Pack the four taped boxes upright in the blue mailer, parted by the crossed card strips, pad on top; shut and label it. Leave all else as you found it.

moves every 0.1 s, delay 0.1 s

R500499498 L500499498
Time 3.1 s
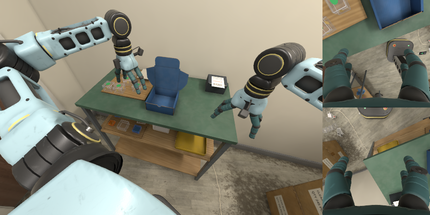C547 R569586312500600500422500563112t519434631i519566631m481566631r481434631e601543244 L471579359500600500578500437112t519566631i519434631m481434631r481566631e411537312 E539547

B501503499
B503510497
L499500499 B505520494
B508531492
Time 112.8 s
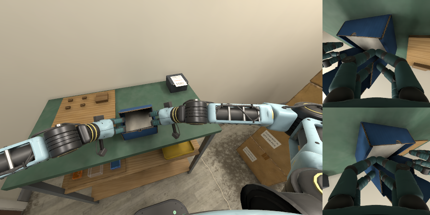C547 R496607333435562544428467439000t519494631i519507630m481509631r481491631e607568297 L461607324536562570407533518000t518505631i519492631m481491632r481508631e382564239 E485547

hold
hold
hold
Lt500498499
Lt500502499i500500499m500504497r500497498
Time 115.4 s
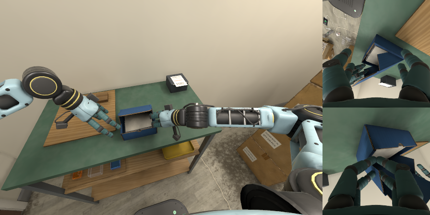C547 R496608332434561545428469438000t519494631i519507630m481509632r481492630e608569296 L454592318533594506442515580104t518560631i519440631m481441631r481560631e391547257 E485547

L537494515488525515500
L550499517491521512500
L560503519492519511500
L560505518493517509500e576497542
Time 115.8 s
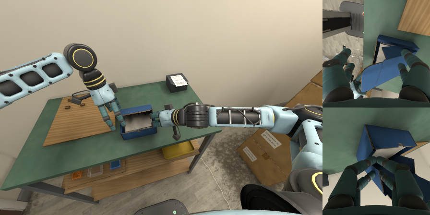C547 R496608332434561545428469438000t519494631i519507630m481509632r481492630e608568296 L463590322517598487462519591104t518560631i519440631m481440631r481560631e404544271 E485547

L545504512495512507500e558496526
hold
Ri500496499 L508501501
hold
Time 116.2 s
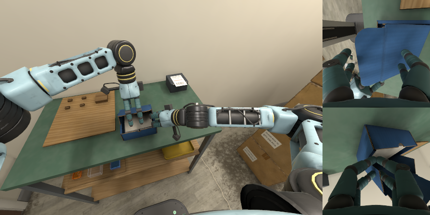C547 R496608332434561545428468438000t519494631i519507630m481509632r481492630e607569296 L479591327505597477475523594104t518560631i519440631m481440631r481560631e424542282 E485547

hold
hold
Ri500496498 L499505498
L498510496
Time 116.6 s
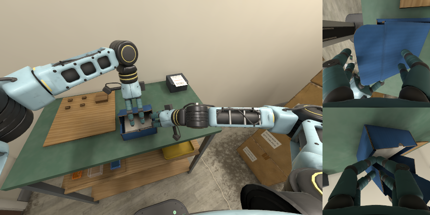C547 R496608332434561545428468438000t519494631i519507631m481509632r481492630e608568296 L479591327505597478475523594104t518560631i519440631m481440631r481560631e425542282 E485547

Rt500499499i500500499m500497498r500501499
Rt500493500i500506500m500502499r500496500 L498505497
Rt500490501i500509501m500506500r500493501
Rt500492501m500506500r500492501
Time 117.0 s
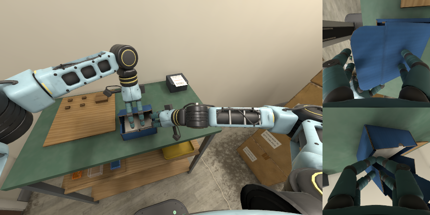C547 R496608332434561545428468438000t519492630i519508630m481510631r481491630e608568296 L479594326505597478475523594104t518560631i519440631m481440631r481560631e424544282 E485547

Rm500505500
Rt500499500i500502500r500497500
Rm500501500
R500499497
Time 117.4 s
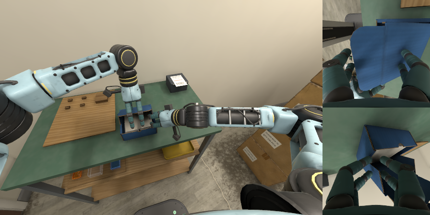C547 R496608332434561544429468438016t519484631i519516631m481516631r481484631e608569296 L479594326505597478475523594104t518560631i519440631m481440631r481560631e424544282 E485547

R503498488
R508496479499501500500
R518493482495505502500
R527491491490509503500
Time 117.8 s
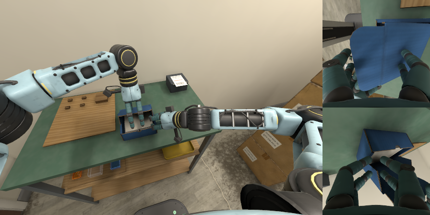C547 R498607328434561544428468438016t519484631i519516631m481516631r481484631e609568294 L479594326505597478475523594104t518560631i519440631m481440631r481560631e424544282 E485547

R533490503486513504500 Lr500500499
R533490509483515505500t500494500i500506500m500505500r500495500
R525491515479519506500t500483500i500518500m500517500r500483500
R515492519476522507500t500479500i500521500m500521500r500479500 L499500499
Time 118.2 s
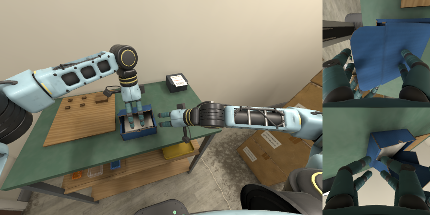C547 R509604330438566543422453459029t519477631i519522631m481522632r481478631e617562286 L479594326505597478475523594104t518560631i519440631m481440631r481560630e424544282 E485547

R505493524473524508500 L499502498r500500501
R498494527472526508500 L499504497499500499500
R494494529471526508500 L500505496
R492494529471527508500e479502525 L500506496t501500501
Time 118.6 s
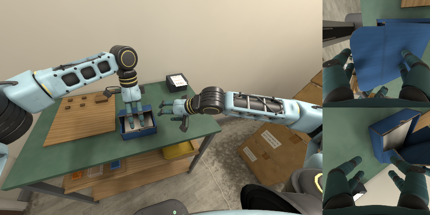C547 R511602339444573538421439500059t519462631i519537631m481537631r481462631e613563291 L479595326506597478475523594104t518560631i519440631m481440631r481561631e423544282 E485547

R492495529470527509500e478500524 L500506496499500500500r500499500
R493495529471527509500 L500507496498500500500
R493495530471527509500 L500507495r500498500
R492495530471527509500 L500507496498500499500t500499500
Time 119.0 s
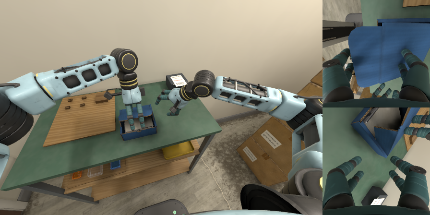C547 R509601347446579530431439539059t519462631i519537631m481538631r481462631e608563297 L479597325506597477475524594105t519561631i519440631m481440631r481561631e423545282 E485547

R490495530471527509500 L500506496
R487497530472526508500t500494500i500507500m500506500r500494500 L500506496
R480499531475523507500t500482500i500519500m500518500r500482500 L500506496498500499500
R471502532480519506500t500480500i500521500m500521500r500479500 L500507497
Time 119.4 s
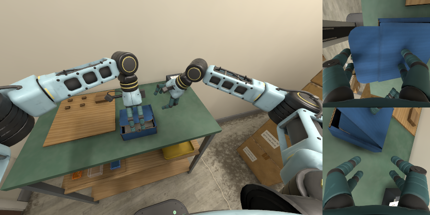C547 R504600359446582517457455579074t519454632i519544632m481544632r481456631e596564306 L479599324506597475476525594104t519560631i519440631m481440631r481560631e423547282 E485547

R460505534486514505500 L500507497
R450508536490511503500 L500506497
R444510537492509503500 L499504497499500500500r500500501
R442511535493508502500 L499503498t499500500
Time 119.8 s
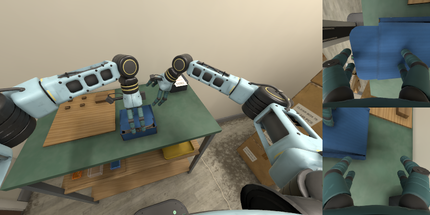C547 R492602369444582512470467589102t519441631i519559631m481559632r481441631e584566312 L479601324507596474476526593104t519560631i519440631m481440631r481559631e423548282 E485547

R445515529494507502500
R449519520495506502500 Lr500501500
R457527507498504501500
R466531496
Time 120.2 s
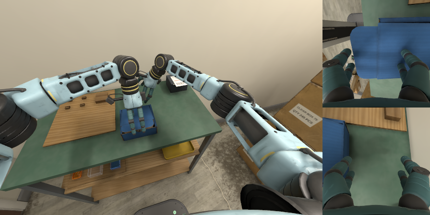C547 R473609379442581509479475594103t519441631i519559631m481560632r481440631e554566315 L479601324507596474476527593104t518560631i519440631m481440631r481559632e423548282 E485547

R480526490e485508497
R491517489
R498508492 Lt501501500r500502499
L500500499
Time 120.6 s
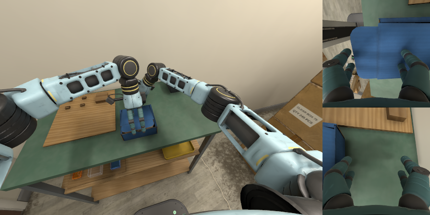C547 R468616376443581510479474594103t519441631i519559631m481560632r481440631e552569315 L479601324507596474476527593104t518560631i519440631m481440631r481560632e423548282 E485547

hold
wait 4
Lr500499500
R501499498 Lt500499499
hold
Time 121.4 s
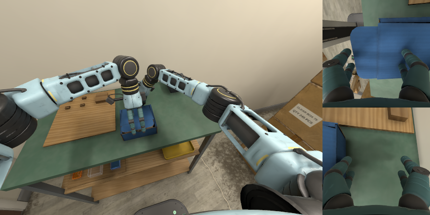C547 R468616376443581510479474594103t519441631i519559631m481560632r481440631e552569315 L479601324507596474476527593105t519561631i519440631m481440631r481561631e423548282 E485547

hold
hold
Lt500500501
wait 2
R501498496 L500502501503500500500
R501498494 L499505502506500501500r500499501
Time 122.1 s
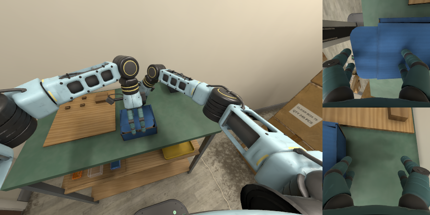C547 R468616376443581510479474594103t519441631i519559631m481560632r481440631e553569315 L479601324507596474476527593104t519560631i519440631m481440631r481561631e423548282 E485547

R501498494 L499508502512500503500
L500510499517500505500
L500510499518500505500
L499509501517500504500i500503501e490493495
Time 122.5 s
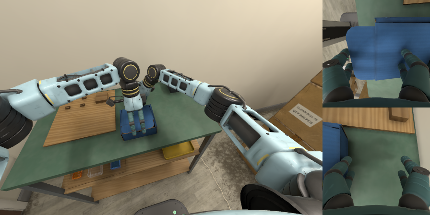C547 R468616375443581510479473594103t519441631i519559631m481560632r481441631e554569315 L479604325504599485475516595106t519560631i519438630m481438631r481560631e421547281 E485547

L498506504515500503500m500504501
Rr500498499 L498504508513500503500t500496499i500504501m500504501r500496499
Rt500498500r500496499 L497502511512500503500t500494501i500515504m500514504r500491502
Rt500497499 L496500513511500503500t500486503i500529506m500529506r500479503
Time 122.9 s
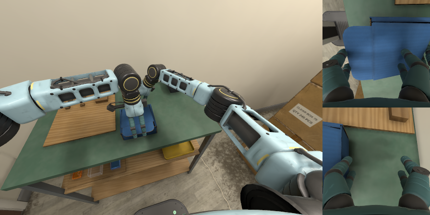C547 R468616375443581510479473594101t519442632i519559631m481560632r481443632e554569315 L479606326499600502475498597109t519559631i519433629m481433629r481559632e418545279 E485547

Rr500493498 L495500515509500502500t500479502i500543505m500543505r500467501
Rt500493498r500489497 L495501518t500476501i500552503m500552503r500462498
Rt500491497r500485495 L495503519t500483499i500550500m500550500
R499501495499501500500t500489496r500483494 L495509518498499500500t500494500i500536502m500536502r500483500
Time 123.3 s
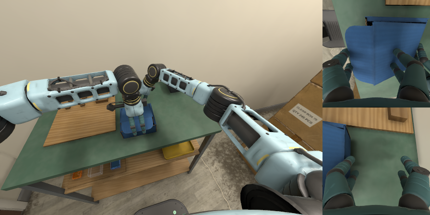C546 R468615376443581510478473594099t519445633i519559631m481560632r481446633e553569316 L478605330497599513476486596065t519536633i519454634m481454634r481530634e417544280 E485547

R500501497t500491497r500487495 L497505512t500522498i500482496m500482496r500532497
Rt500490497r500486495 Li500479495m500479495r500540496
Rt500490497r500486495 Li500482495m500482495
Li500491497m500491497r500511498
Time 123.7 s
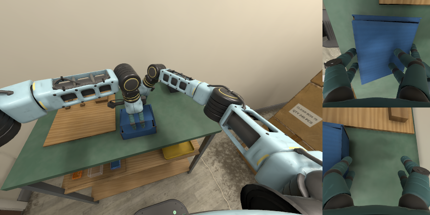C547 R468616375443581510479474594105t518438630i519559631m481560632r481437630e554569315 L477607333497599511475489596092t519551632i519443630m481443630r481552632e419545279 E485547

Rr500495498 Lm500498498r500499500
Rt500498500r500498499 Li500502500m500503500r500495501
Rr500500499 Li500505501m500506502
Rt501500500r500502500 Li500507502m500508503
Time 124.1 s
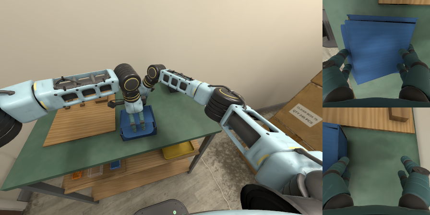C547 R468616375443581510479474594108t518436630i519559631m481560632r481433628e554569315 L477607333497599511475489596102t519554631i519436628m481436627r481555631e419545280 E485547

Rr500503501 Lt500497500i500507503m500509503r500496500
Rt500506502i500494501m500494501r500511504 L501497493503500501500t500494500i500510503m500510503
Rt500510503i500488502m500488502r500516505 L503493483506501502500t500495501i500517504m500517504r500490502
Ri500490502m500490502 L505490475509501502500
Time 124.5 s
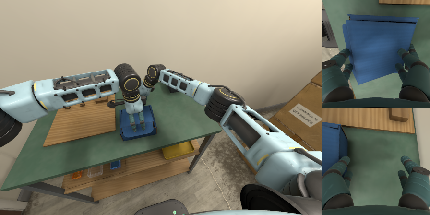C547 R468616375443581510479474594104t519438631i519559632m481559632r481438630e554569315 L477607333497599511475488596095t519551631i519440629m481440629r481552631e419545280 E485547

Rt500498499i500505499m500505499r500497499 L506488470510501502500t500496500i500514502m500514502r500490501e489486492
Ri500509498m500509498 L506488469510500502500e490486492
L507488469510500502500t500495500i500507500m500507500r500494500e493486493
L507488469509500503500t500493499i500509499m500509499r500492499e495486494
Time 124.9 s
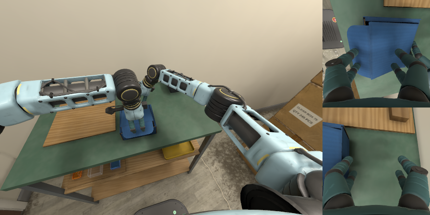C547 R468616374443581510479474594100t519441631i519557632m481557632r481442632e554569315 L479603324495597523476476594072t519546632i519457632m481457632r481542632e414540276 E485547

L507488469509501503500t500499499i500499499m500500499r500500499
L505491477506501502500t500500499m500497499r500504499
L503495486
L501498494501500500500
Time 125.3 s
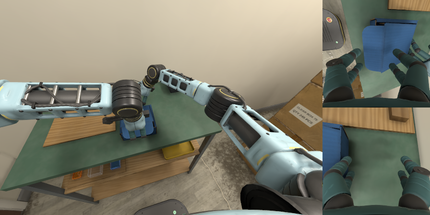C547 R468616375443581510479474594103t519440631i519559631m481560631r481441631e554569315 L481599315492594533478466591068t519543631i519459632m481459631r481540631e413536275 E485547

L500499498
Rt499499500
Rt500499500
hold
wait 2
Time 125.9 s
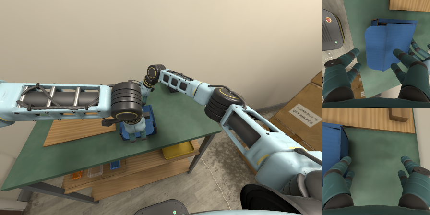C547 R468616374443581510479474594103t519440631i519559631m481560631r481440631e554569315 L481599315492594533478466591069t519543631i519457631m481457631r481542631e413536275 E485547

L500499499
Rt500500499
Rt500500499
Rt499500500
Rt500500501
hold
L500501498501500501500
L500505498505500502500
L500508498508500502500
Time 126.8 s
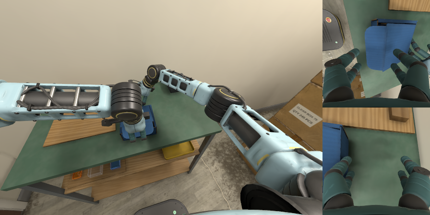C547 R468616374443581510479474594103t519440632i519559631m481560631r481440631e554569315 L481599315491593535478464591069t519543631i519457631m481457631r481542631e413536275 E485547

L500510498510501502500
L499511497511501502500
L499512497511501503500
L499511499511501502500
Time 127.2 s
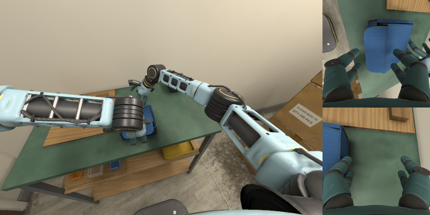C547 R468616375443581510479474594103t519440632i519559631m481560631r481440631e554569315 L481603314489588546480453586069t519543631i519457631m481457631r481543631e414537275 E485547

L499511502510500502500
L499509505508500501500
L498507507506500501500
L498503509
